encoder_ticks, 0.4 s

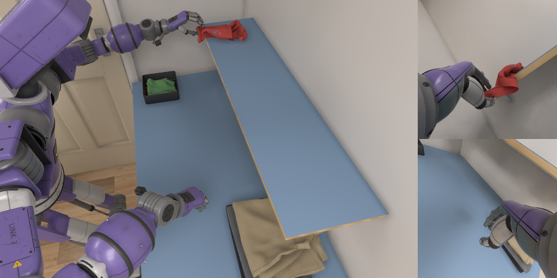R joints 111 80 -109 125 65 -37 27, 421 -236 923, -4 8 -100, 87 49 0, 28, tips 15 25 124, 21 68 125, 4 68 125, -12 69 122. L joints 37 64 -1 81 138 -11 -77, 619 510 1102, 85 -1 -53, -53 8 -85, 22, tips 15 -27 124, 21 -65 125, 4 -63 125, -13 -63 122. Torso joints 453. Base. Camera 416 -625 1700, 13 64 -76, 97 -23 -3
3312,2961,809,3474,2793,1629,2351,28,15,25,124,21,68,125,4,68,125,-12,69,122,2466,2776,2031,2970,3619,1922,1166,22,15,-27,124,21,-65,125,4,-63,125,-13,-63,122,453,0,0,2048

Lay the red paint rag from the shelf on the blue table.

3312,2961,809,3474,2793,1629,2351,28,15,25,124,21,68,125,4,68,125,-12,69,122,2448,2786,2042,2984,3622,1929,1174,8,15,-34,124,21,-57,125,4,-55,125,-13,-55,122,453,0,0,2048
